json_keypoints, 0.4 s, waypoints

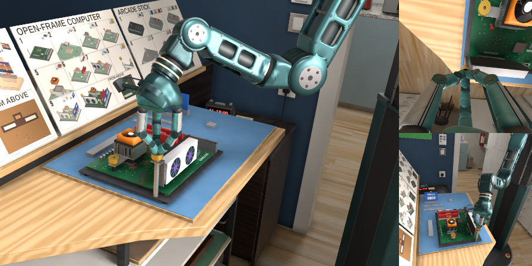R 496 108 145, 1 0 -100, -80 -60 -1, 0, tips 0 -6 152, 6 3 152, -6 3 152. Base. Camera 478 946 563, -8 -91 -41, -100 5 7
{"arm": {"points": [494.6, 107.6, 265.4, 503.5, 114.1, 145.5, 487.6, 102.0, 145.3], "thumb": [0.0, -6.2, 152.3], "index": [5.9, 3.4, 152.3], "middle": [-5.9, 3.4, 152.2]}, "base": [0.0, 0.0, 0.000]}

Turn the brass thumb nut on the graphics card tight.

{"arm": {"points": [493.5, 108.2, 269.4, 508.8, 116.0, 149.4, 478.3, 100.3, 149.4], "thumb": [0.0, 11.1, 142.0], "index": [-15.6, -9.3, 136.9], "middle": [15.1, -9.0, 136.8]}}
